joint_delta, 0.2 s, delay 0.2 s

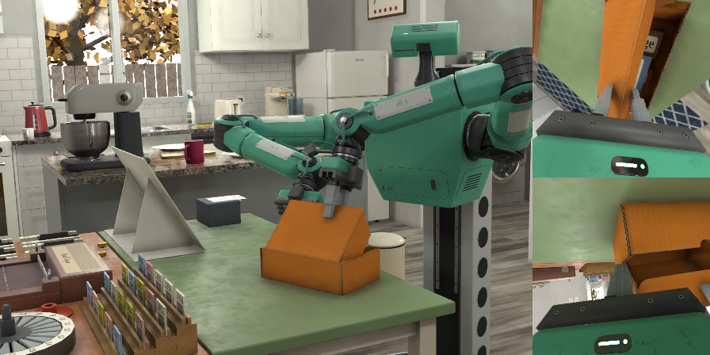R joints 94 34 -106 121 27 -65 90, 618 -44 89, 79 26 -56, -32 95 0, 0. L joints 119 28 -116 106 88 -67 -9, 620 104 148, 38 3 -92, -92 -6 -38, 31. Torso joints 520. Base. Camera 1754 1031 457, -70 -70 -15, -70 71 -4

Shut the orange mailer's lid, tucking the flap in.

R486495495491488508503500 L497500499496500501499499 B500500500
